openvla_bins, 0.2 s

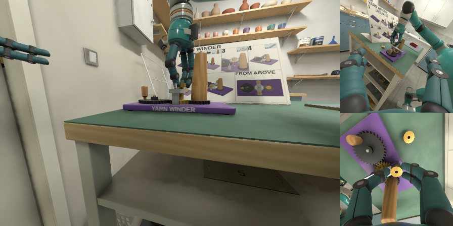R 32 -88 323, 1 98 18, 61 -15 78, 23, tips 0 -22 145, 12 18 146, -12 19 146. L -301 -153 214, 95 2 30, 30 -17 -94, 126, tips 0 75 145, 12 -74 147, -12 -74 147. Base. Camera 43, 0 -98 -18

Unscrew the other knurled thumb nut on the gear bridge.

128 128 128 129 212 143 50 128 128 128 128 129 128 128 129 128 128 128 128 128 128 128 255 128 128 128 128 128 128 128 128 128 128 128 128
